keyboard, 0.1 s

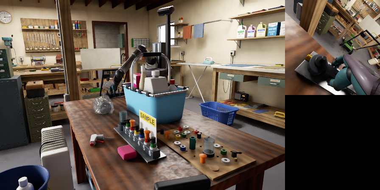R -292 404 1796, -1 100 0, -58 -1 81, 29, tips 15 26 124, 22 70 126, 4 70 125, -10 40 64, -21 39 58. Base. Camera 435, -1 22 97, 100 3 0

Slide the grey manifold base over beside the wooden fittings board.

> d5 s8 q2 x16 ring 0 0 -2 little 0 1 -2 B 0 0 -0.1
